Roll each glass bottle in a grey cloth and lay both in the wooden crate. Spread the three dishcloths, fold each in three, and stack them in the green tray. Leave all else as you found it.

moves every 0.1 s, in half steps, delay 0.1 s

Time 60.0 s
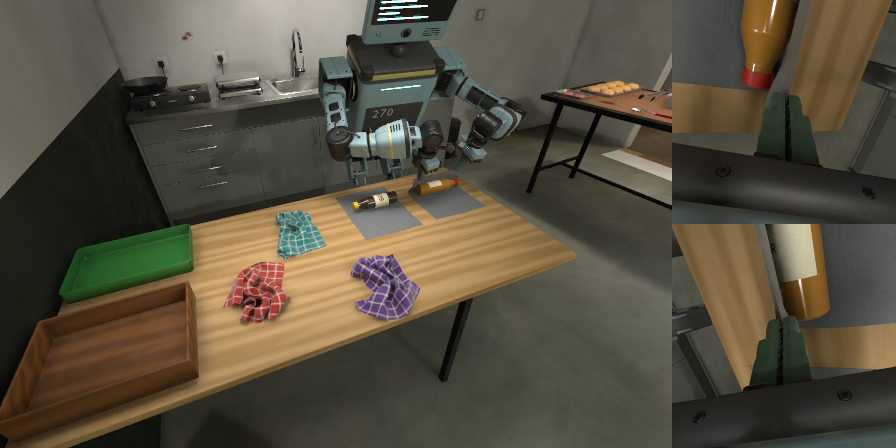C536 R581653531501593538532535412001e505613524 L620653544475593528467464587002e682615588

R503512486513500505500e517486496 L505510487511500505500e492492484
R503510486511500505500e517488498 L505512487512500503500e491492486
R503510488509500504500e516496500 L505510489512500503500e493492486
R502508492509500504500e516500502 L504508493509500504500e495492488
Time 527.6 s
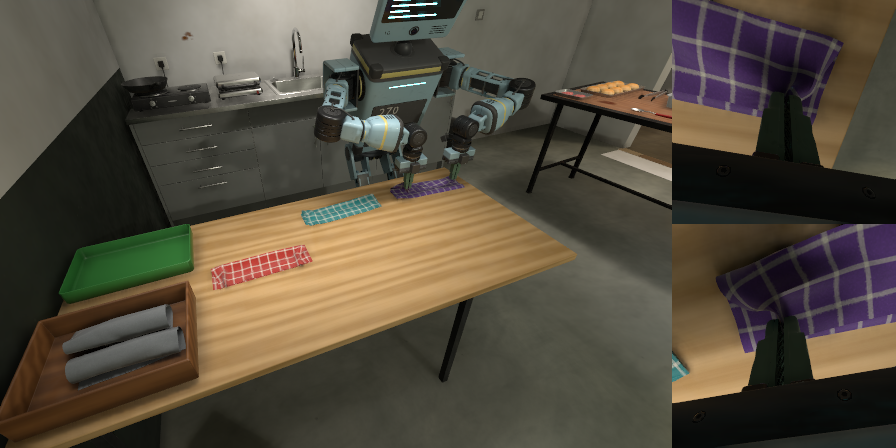C536 R569664532498600506596500529003e496592517 L619664545498600505596500530003e683592585

R508518483 L507520481
R506518483 L507520481
R503512488 L505512487
R501504496498500500500
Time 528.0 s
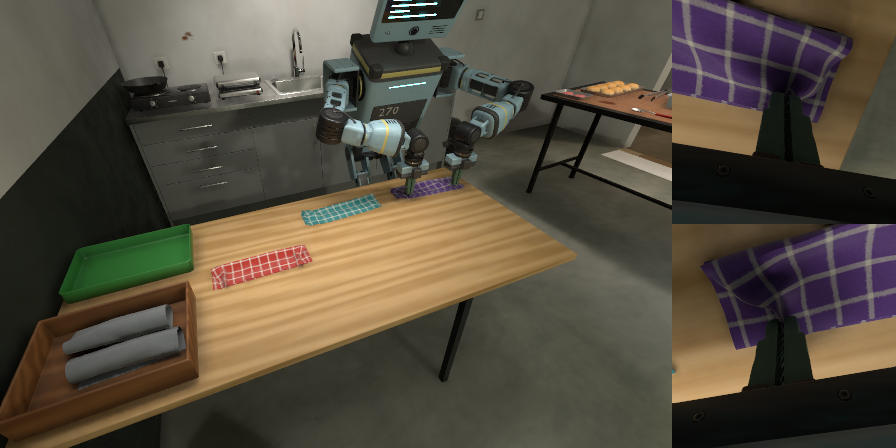C536 R571668528498600506596500529003e497594517 L620668541498600505596500529003e682595584

hold
hold
R500506498 L500506498
R499512498 L500512498
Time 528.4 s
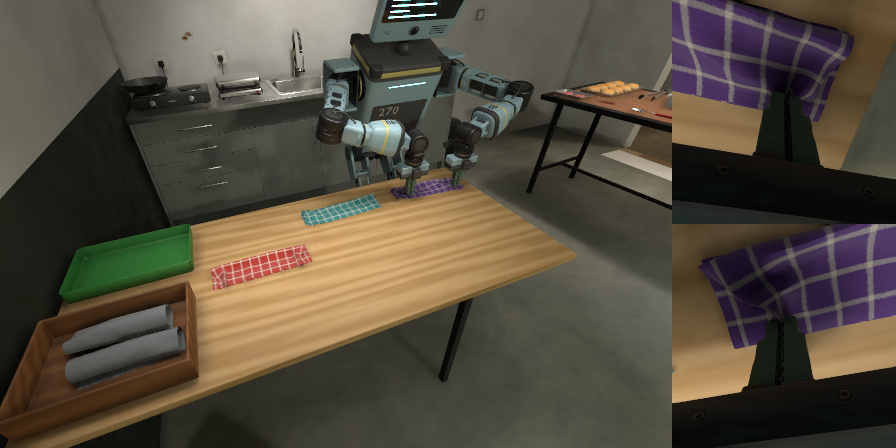C536 R571668528498600505596500529003e497594517 L620668541498600505596500530003e681595584

R499516498 L502516499
R499514498 L502514499
R500510498
hold
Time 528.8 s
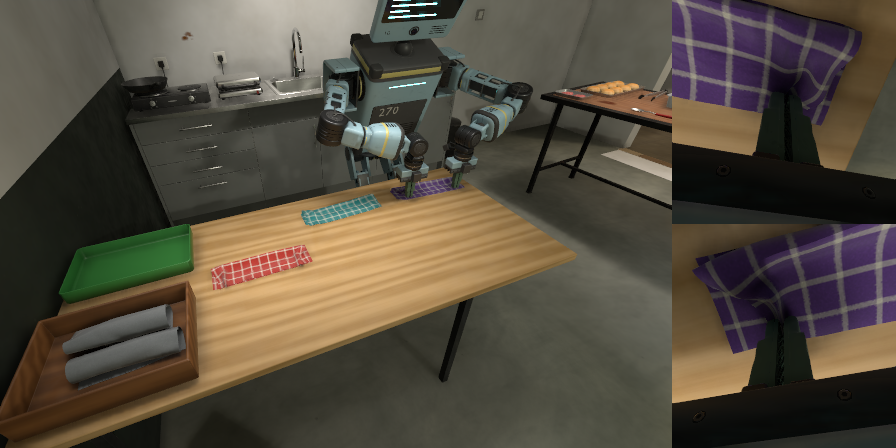C536 R571671528498600505596500529003e497596517 L620671541498600505596500530003e681596584

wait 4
L500502500
R500502500
hold
R498502500500500500507 L502502500500500500507
R494502499 L506502501
R490502498500500500511 L510502502500500500510
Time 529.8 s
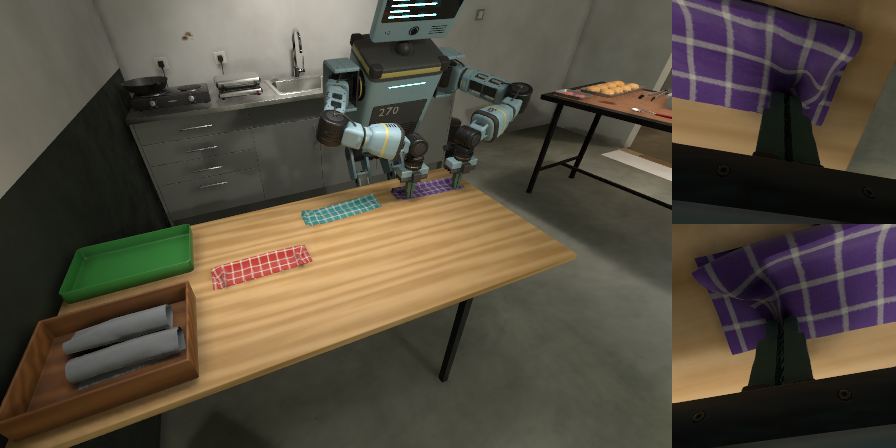C536 R571672528498600505596500529006e497596517 L620671541498600505596500530008e681597584

R489502495 L512502503
R489502495502500500509 L511502505500500500509
R490502498 L511502505
R490502498500500502510 L512502503500502500510
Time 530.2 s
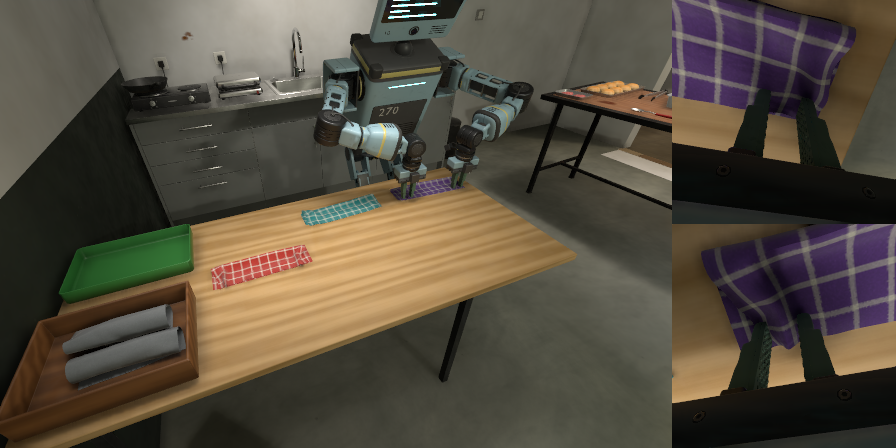C536 R568671527498600506596500529026e495596517 L622671541498600505596501530026e682596585

R488502497 L512502503
R490502498 L509502504
hold
hold
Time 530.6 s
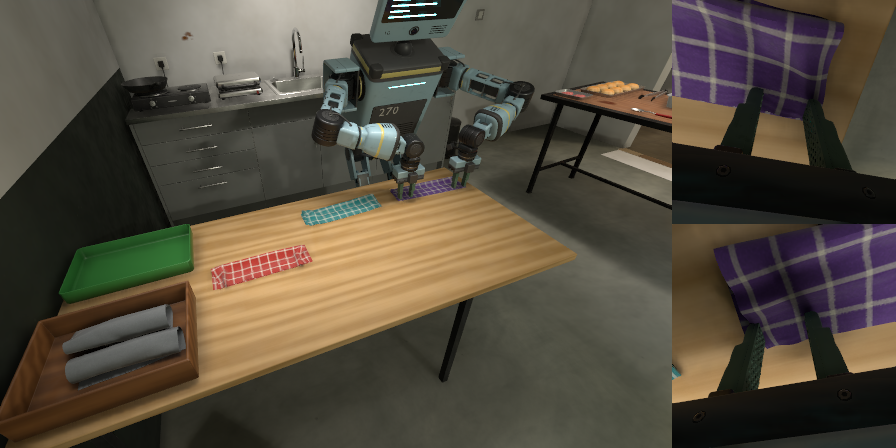C536 R567671526498600505596500529036e493596518 L625671542498600505596501529036e684596587

hold
R498474500500500500500 L500474500500498498500
R498450501500502498507 L500450502500498498507
R498448501500516498500 L500448502
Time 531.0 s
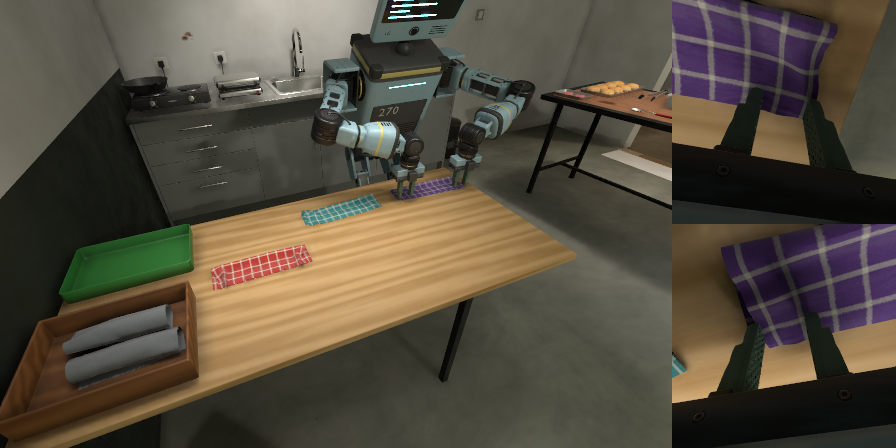C536 R566668526498600505596500529039e493595518 L625668542499600505596500530037e684595587

R495462503500530500500 L499466506
R495474503500538500500 L499478504
R495482503500538500500 L499486506502502500500
R493486502500538500500 L499488506
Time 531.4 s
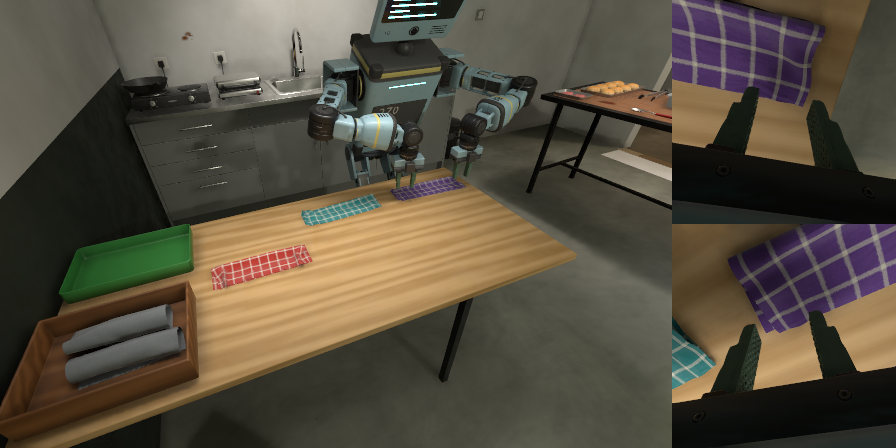C536 R565660527500600505600500507043e490591518 L624661543499600505596500530043e685591587

R493486504500538500500 L499490506
R495486505500538500500e491490502 L499490506
R495486503500538500500 L498490508
R493486502500536500500 L498488508
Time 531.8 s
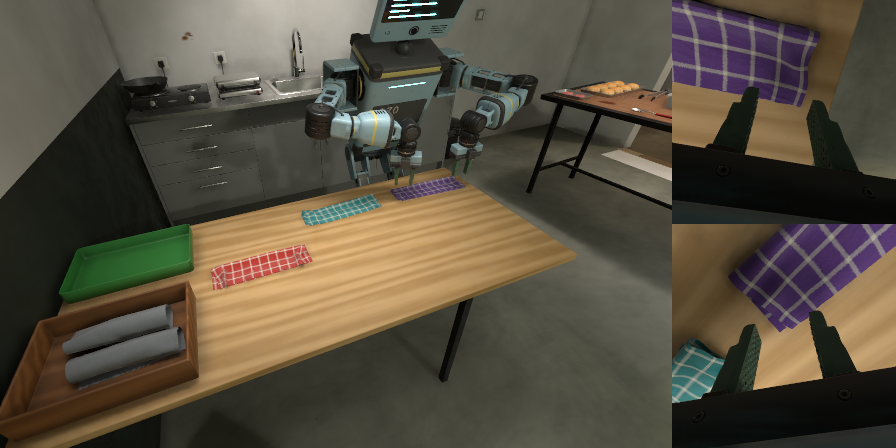C536 R564657528501600505598500479043e487590518 L624658545499600506596500529043e686590587

R493486504500536500500 L498490508500502500500
R493484504500538500500 L499488506
R493486504500538500500 L499490506
R495488503500538500500 L499490506
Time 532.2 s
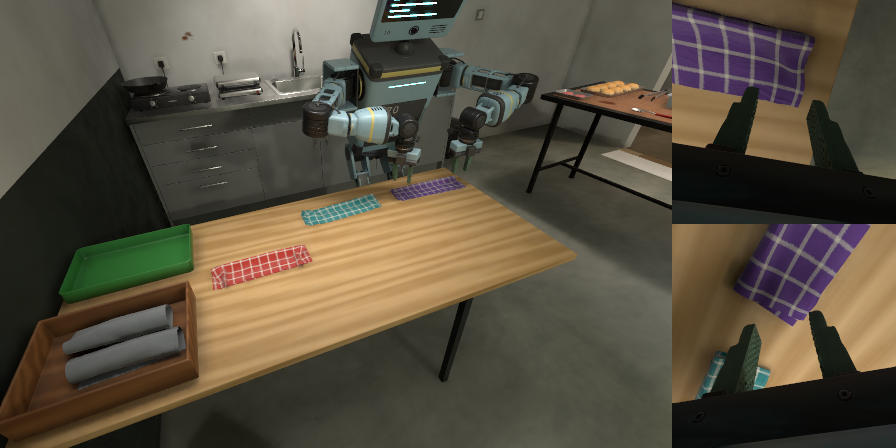C536 R562654528502600504588500452043e485589519 L624656546499600505596500528043e686588588

R496490501500538500500 L499492506
R497492503500538500500 L497494503
R499496504500536500500e498494500 L497496503
R501498504500536500500
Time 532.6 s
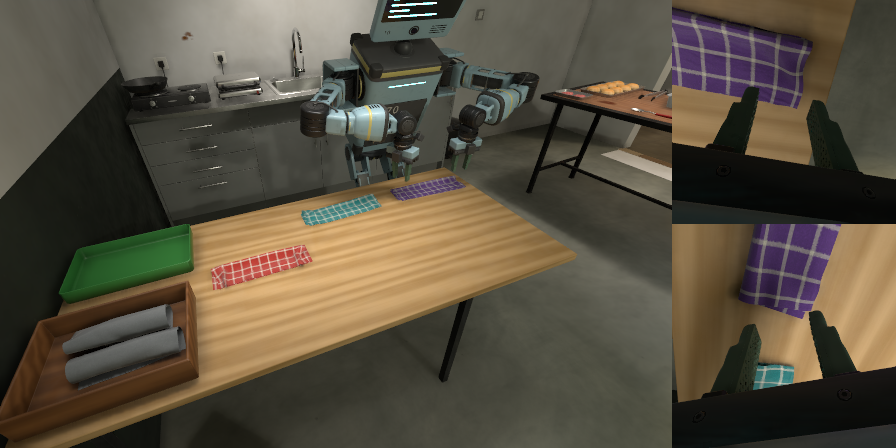C536 R562652529503600503571500430043e483588519 L623654547499600506596500528043e687588588

R501500504500538498500 L500500502
R503500503500538498500 L498500501
R501500502500538500500 L497500503
R501500502502536500500 L497500503
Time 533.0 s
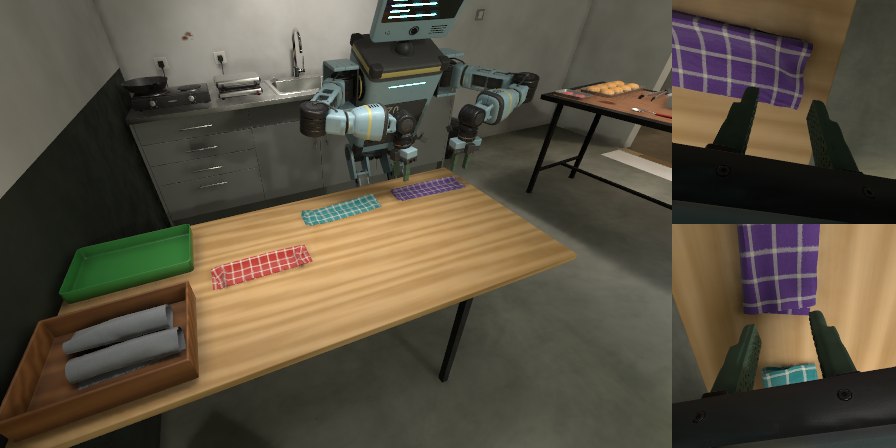C536 R562652530505600502548500413043e483588519 L623654548499600506596500528043e687588588

R503500505502536500500
R503500505500538500500 L498500501
R503500503498538500500 L497500503
R501500502500538500500e504496499 L497500503
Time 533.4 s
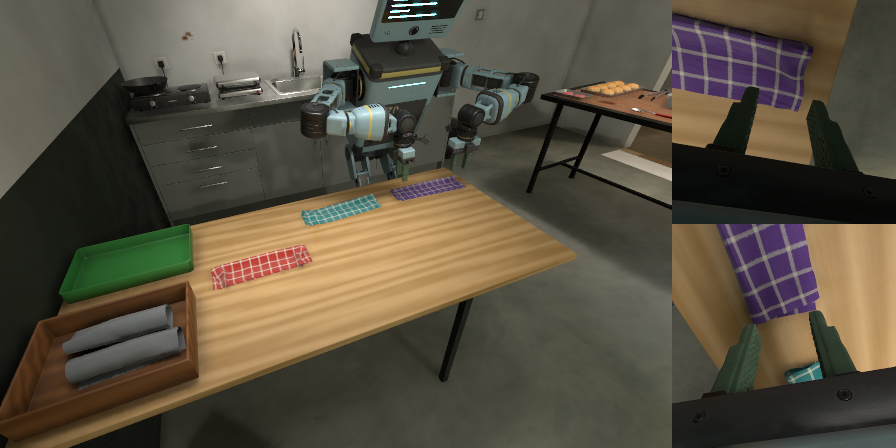C536 R562652531505600501522500403043e483589519 L622654548499600506596500528043e687588588

R501500502500538500500 L498500501
R501500502500538500500 L498500501
R501502504500536500500 L498500501
R501502504500536500500 L498502501
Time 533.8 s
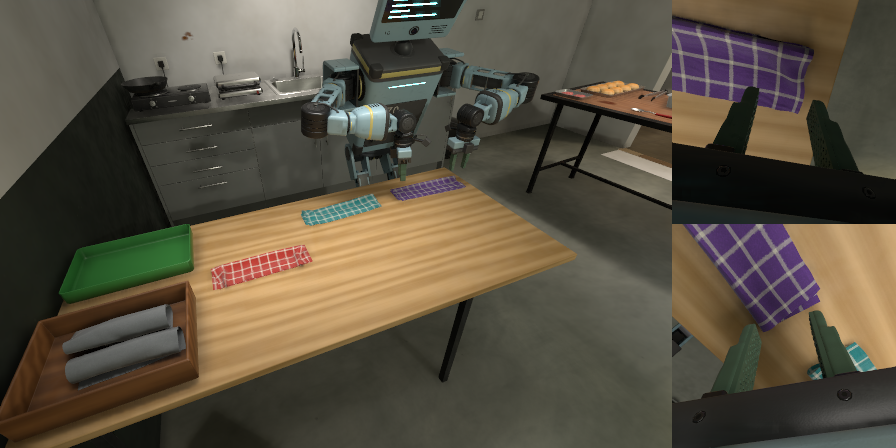C536 R563652531505600500494500400043e484589519 L622654549499600506596500528043e687588588

R503502503500538500500 L498502501
R506504501500536500500 L498504501
R506506501500534500500 L498506501
R505510503500534500500 L498506501
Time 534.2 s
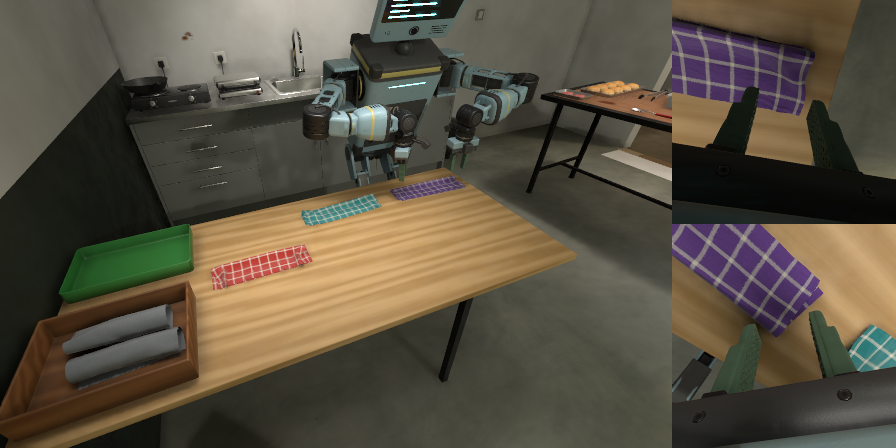C536 R564652532505600498467500405043e485591519 L621655549499600506596500528043e686588588

R505510503500534500500 L496506499
R508510502500534500500 L496508499
R508510502500534500500e511504498 L496508499
R508510502500534500500e511504498 L498508500
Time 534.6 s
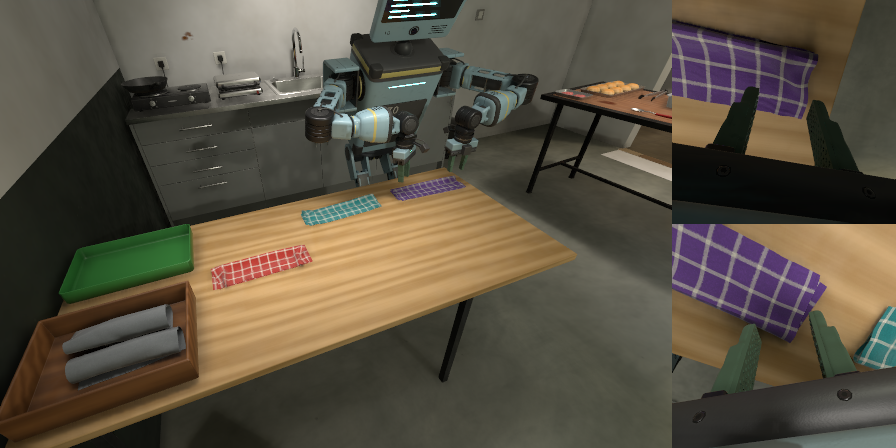C536 R565655532504600497444500417043e487593519 L621656549499600506596500528043e686589587

R506510501500534500500e509506498 L498506500
R505512503500534500500 L498508500
R508510502500534500500 L496506499
R508508502500534500500 L496506499
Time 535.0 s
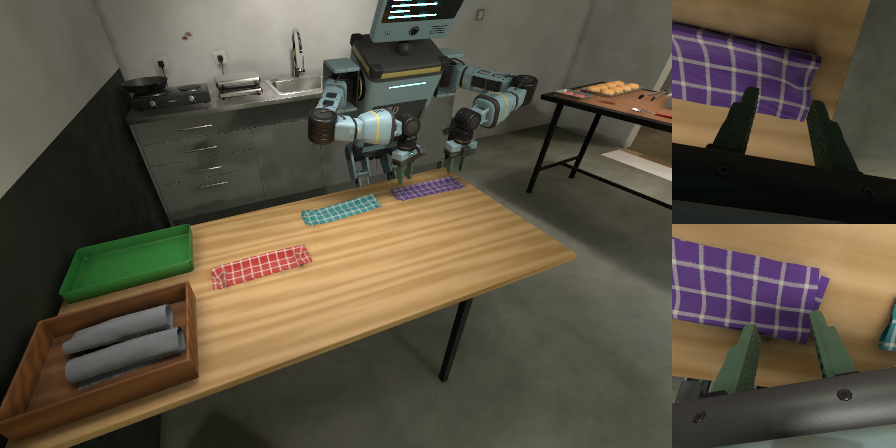C536 R566657533503600496425500434043e489594518 L620658549499600506596500528043e685590587

R505510503500534500500 L498508500
R507510504498534500500 L498508500
R508510502498532500500 L496508501
R508510502500532500500 L496506499
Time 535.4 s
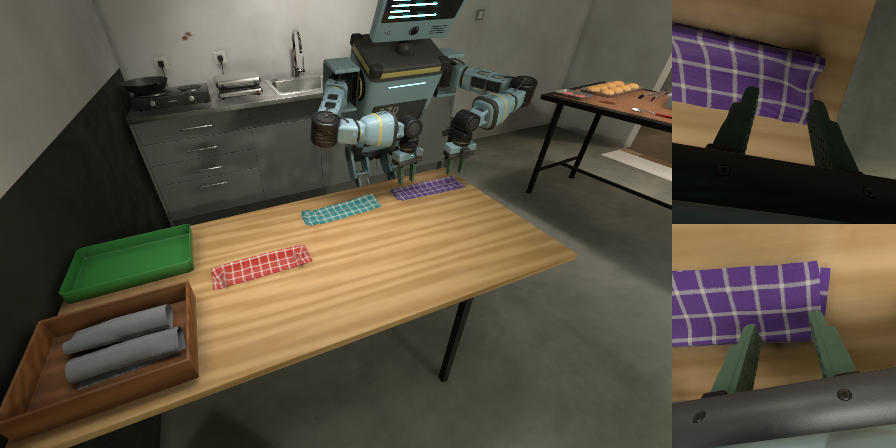C536 R568659533502600495411500455043e491597518 L619659549499600506596500528043e685591587

R506510501500532500500 L498506500
R504506501500520498500
hold
R500500500500500500500
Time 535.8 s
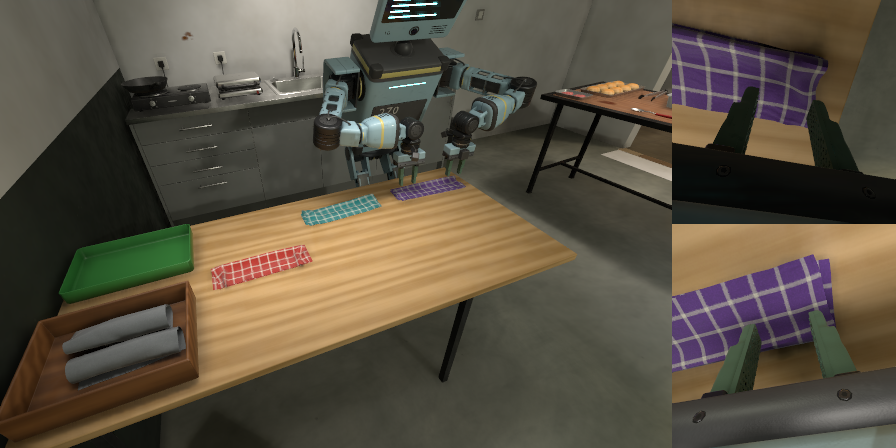C536 R569660534502600495404500472043e493600518 L619660549499600506596500528043e684591586

hold
R500502500 L500502500
R500514500 L500514498
R500526500 L500526498
R500532500e501510502 L500532498e495510497
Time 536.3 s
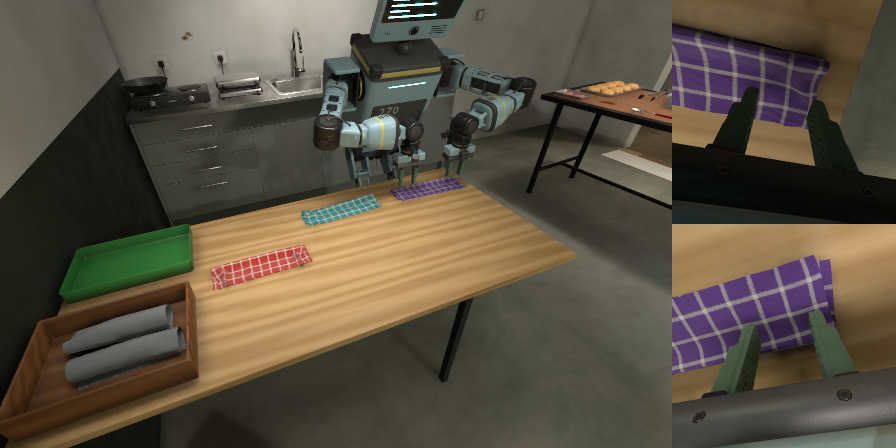C536 R569662534501600495404500472043e493600518 L619662548499600506596500528043e684592586

R500532500 L501532496
R500530500 L500530498
R498526500 L500526500
R498516500 L500516500
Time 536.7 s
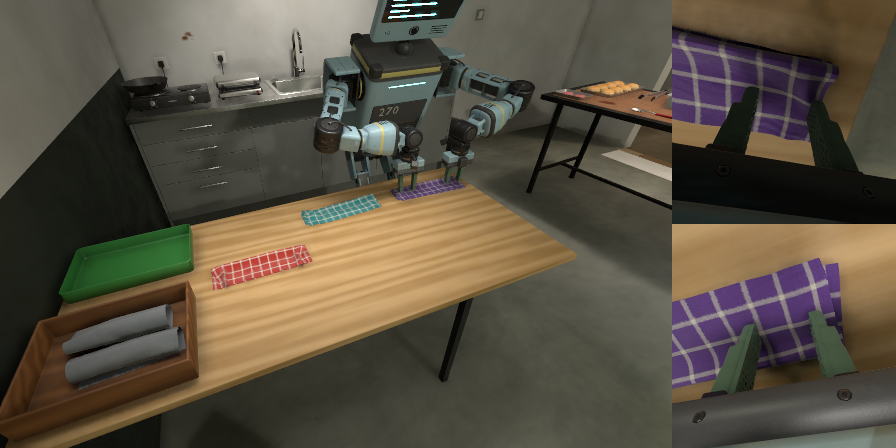C536 R569669534502600495404500472043e494603519 L619669548499600506596500528043e683595586

hold
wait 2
R500502500 L500502500
R500504500 L500504500
R500506500 L500508502
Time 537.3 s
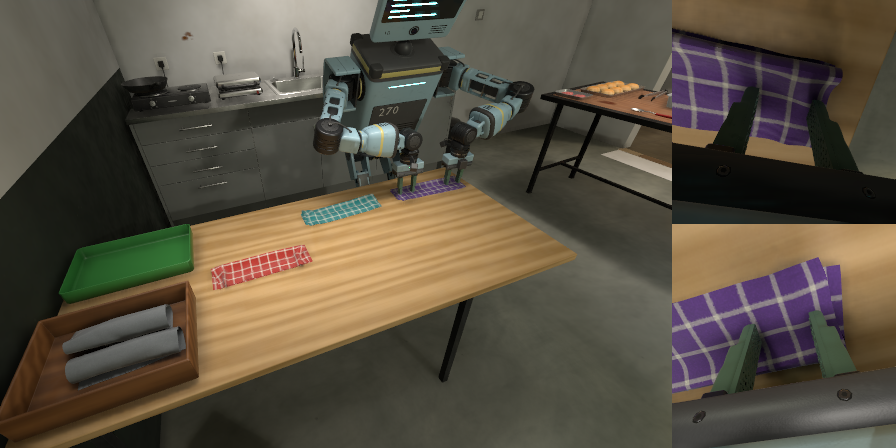C536 R569671534502600495404500472043e493604519 L619670548499600505596500528043e683596586

R500508500 L500508502
R500508500 L500508500
R500510500
R502510500500500500492 L500508502500500500492
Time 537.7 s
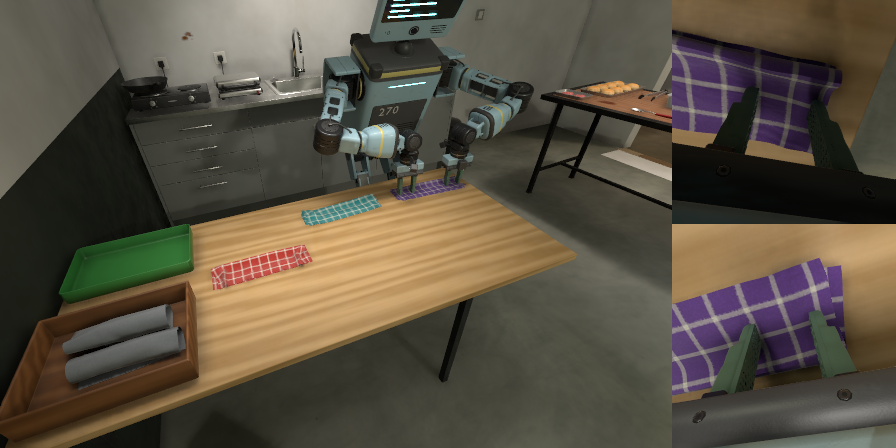C536 R569671534501600495404500472043e494604520 L619671548499600505596500528043e683597586

R504508501 L496508499
R506508501500500500493 L494508499502500500490
R508508502 L492506498
R508508502502500499492 L492506498500500502490
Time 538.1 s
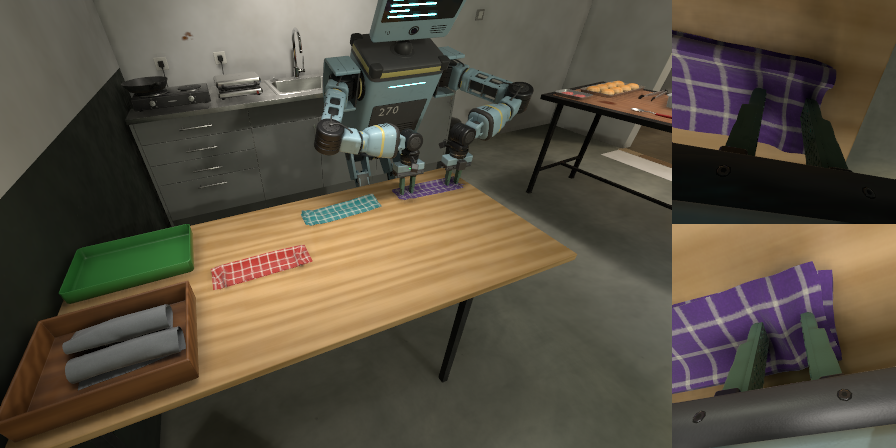C536 R570671534501600494404499472029e495605519 L619671548500600505596499528032e682597585

R508506502 L492506498
R508506502500500500493 L492506500502500500493
R508508502 L492508500
R508508502500500498492 L492508498500502502492
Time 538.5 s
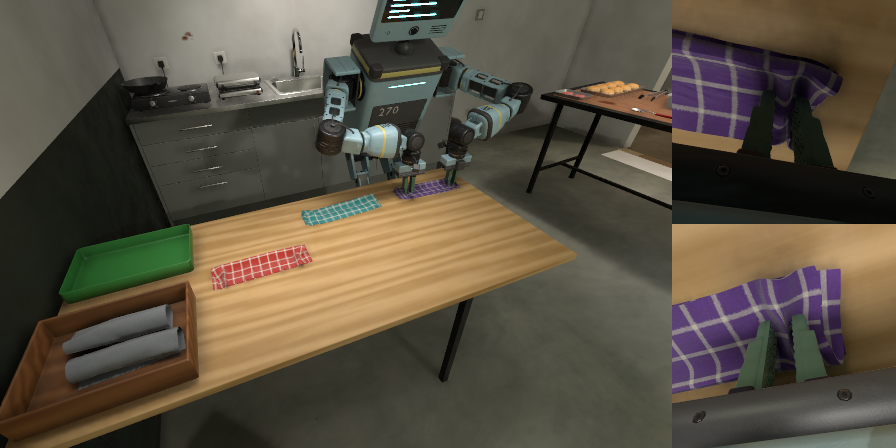C536 R571671534501600495404500472015e496605519 L617671548500600505596499528016e681597584

R510508502500500498492 L490506498500502502492
R508506502500500500495 L492508498
R504508501 L496508499502500500495
hold
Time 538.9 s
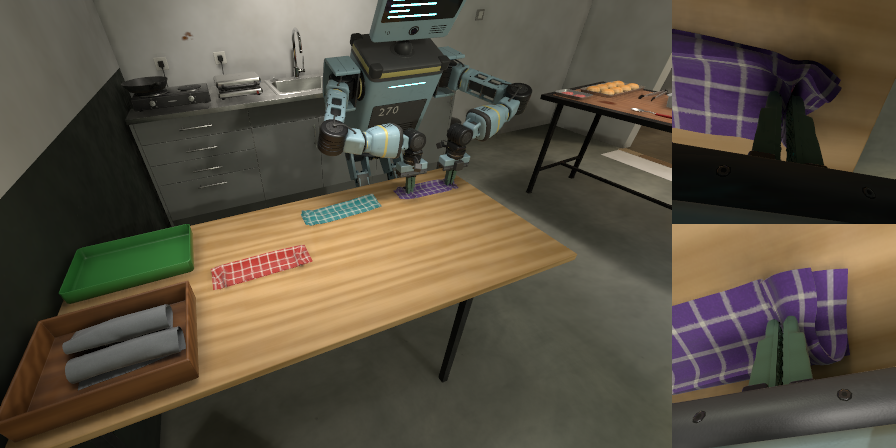C536 R573671535501600495404500472002e498605519 L616671547499600505596499528006e680597583

hold
hold
L500506502
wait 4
R500506500
R500504500500502500510 L502506500500500500510
R496504499500502500507 L504504501500500500507
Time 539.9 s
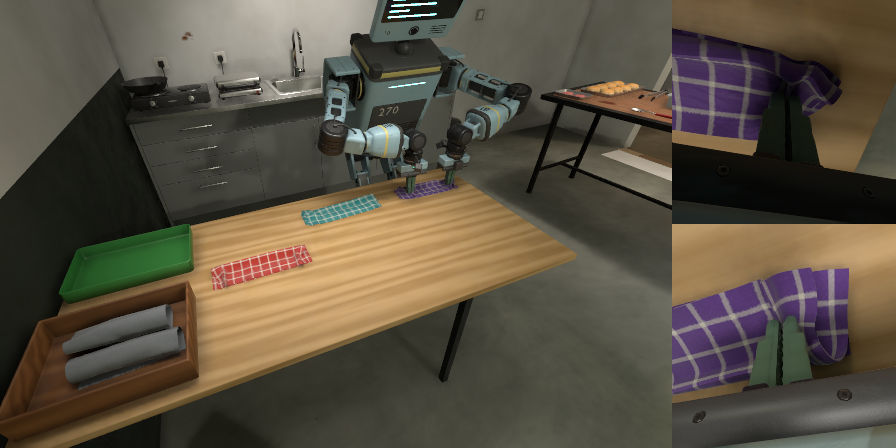C536 R573671535501600495404500472002e498605519 L615671547499600505596499528002e680597583

R492506498500500500510 L507504504502500500513
R490504500 L507504504
R490504500500500500510 L507504504500500500509
R490506498 L509504504
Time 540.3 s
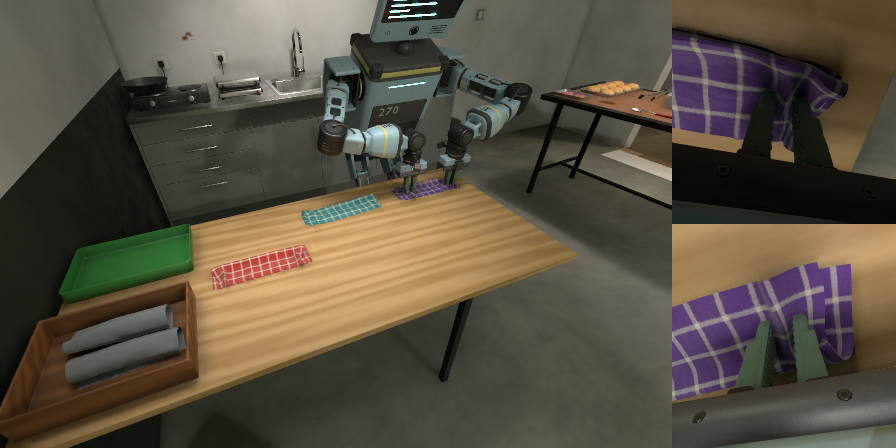C536 R572671534502600495404500472017e496605519 L616671547499600506596499528017e681597584

R490504498502500500509 L510504502500500500509
R490504498 L510504502
R490506498500500500509 L510504502502500500509
R490506498 L509504504
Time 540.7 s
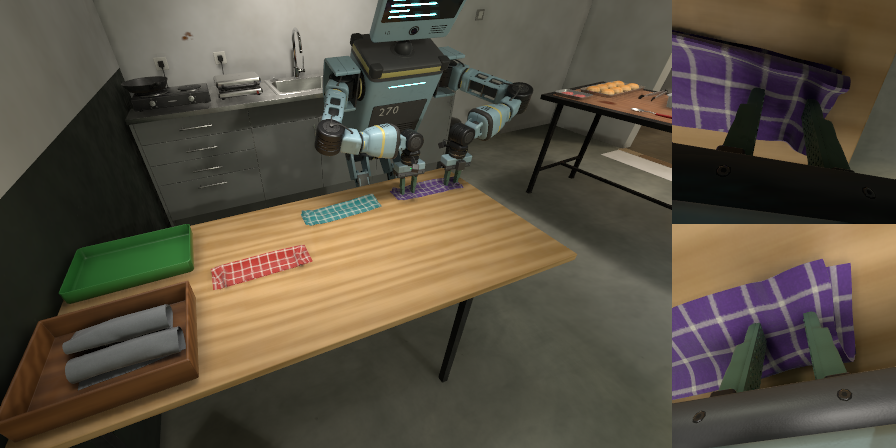C536 R570671534502600495404501472034e494605520 L618671548499600505596499528034e682597585

R490506498 L509504504
R492506498
hold
hold
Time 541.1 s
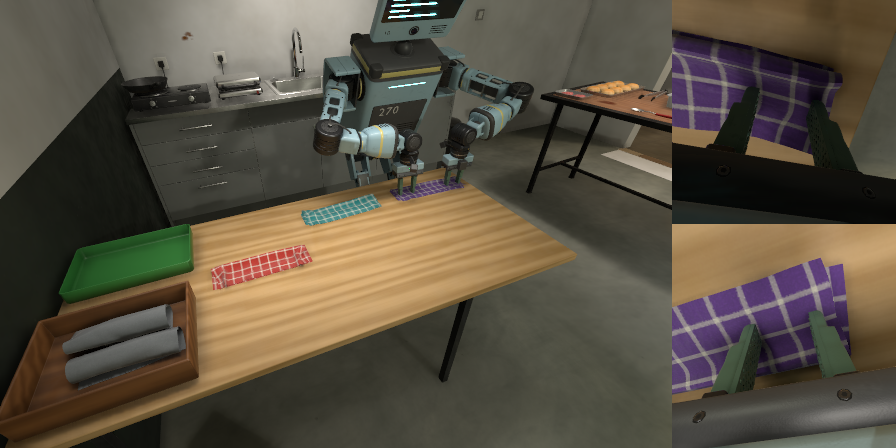C536 R569671533502600495404501472043e493605520 L619671548499600505596499528043e683597586

R496484501 L502482500
R496462501 L502462500
R498448500 L500448500
R500450500 L500452502
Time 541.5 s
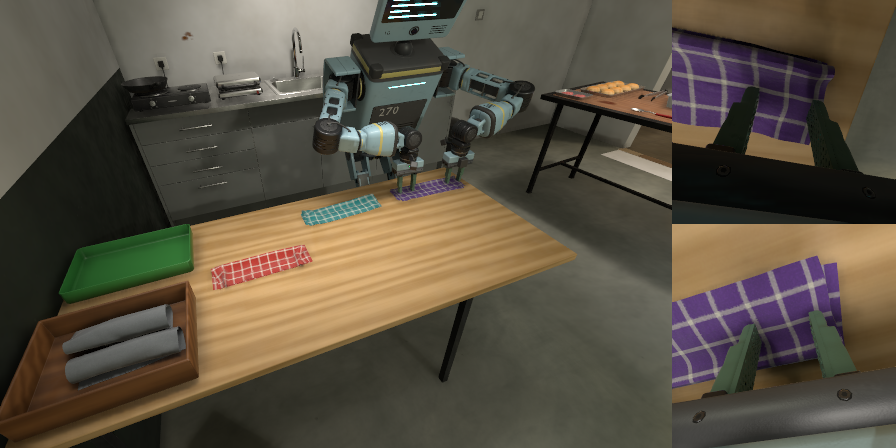C536 R569667533502600495404500472043e493603519 L620667548499600506596499528043e684595586

R500470500 L500470500
L500490500
hold
hold
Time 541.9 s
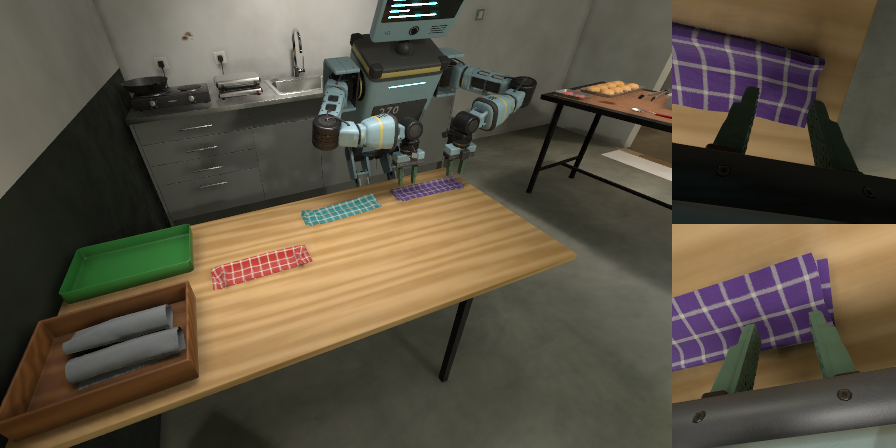C536 R569661533502600495404500472043e492600519 L620660548499600506596499528043e685591586

R500498498500486500500 L501498496500484500500
R501496496500470500500 L503498495500470500500
R500496492500464502500 L503498495500464500500
R500498492500464502500 L503498497500464500500
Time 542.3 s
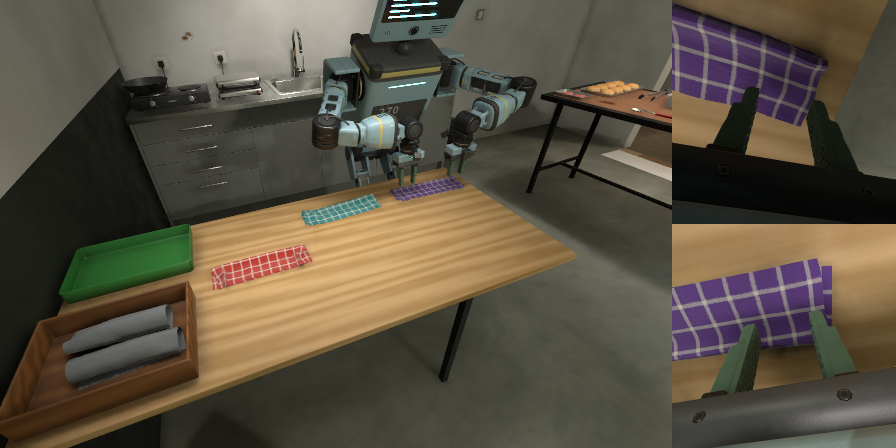C536 R569660533502600495409500459043e492599519 L620660548498600506591499541043e685591587

R499496494500464500500e496486499 L505498497500464500500
R499496494500466500500 L505496495500466500500
R499496494500464500500 L503496495500464500500
R499498494502464500500 L503498495500464500500
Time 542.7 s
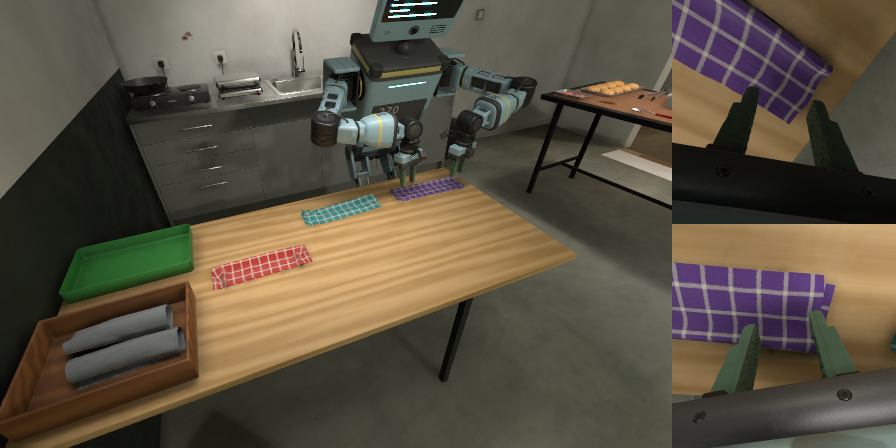C536 R569659531503600496423500436043e491597518 L621659547497600505577500564043e686592588

R500496492502466500500 L503496495500466500500
R499496494500466500500 L503496495500466500500
R499498494500464500500 L503498495500464500500
R501500494500464500500 L501500494500464500500e502496500
